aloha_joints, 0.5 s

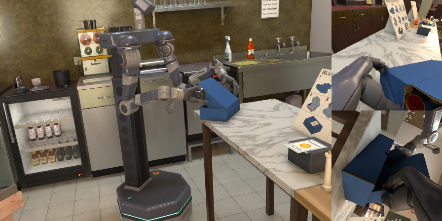R joints 34 -13 -25 118 60 -57 -141, 477 -108 925, 96 3 -27, -2 100 4, 0, tips 14 40 124, 23 53 124, 7 54 125, -10 43 56, -22 42 51. L joints 19 20 -11 100 45 -80 11, 522 114 918, 0 -67 -74, -100 6 -6, 83, tips 15 2 125, 24 -96 126, 6 -95 126, -10 -40 66, -22 -39 60. Torso joints 557. Base. Camera 1030 -1554 1335, -47 84 -28, 88 47 -8
[0.333, 0.352, -0.187, 1.748, 0.781, -1.389, 0.187, 0.86, 0.015, 0.002, 0.125, 0.024, -0.096, 0.126, 0.006, -0.095, 0.126, -0.010, -0.040, 0.066, -0.022, -0.039, 0.060, 0.594, -0.219, -0.428, 2.053, 1.042, -1.002, -2.461, 0.00, 0.014, 0.040, 0.124, 0.023, 0.053, 0.124, 0.007, 0.054, 0.125, -0.010, 0.043, 0.056, -0.022, 0.042, 0.051, 0.557, 0.000, 0.000, 0.000]

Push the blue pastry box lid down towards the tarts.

[0.320, 0.373, -0.194, 1.677, 0.803, -1.360, 0.142, 0.86, 0.015, 0.002, 0.125, 0.024, -0.096, 0.126, 0.006, -0.096, 0.126, -0.010, -0.040, 0.066, -0.021, -0.039, 0.060, 0.594, -0.218, -0.428, 2.052, 1.041, -1.002, -2.460, 0.00, 0.014, 0.051, 0.120, 0.021, 0.046, 0.121, 0.006, 0.049, 0.123, -0.010, 0.044, 0.056, -0.022, 0.042, 0.051, 0.557, 0.000, 0.000, 0.000]
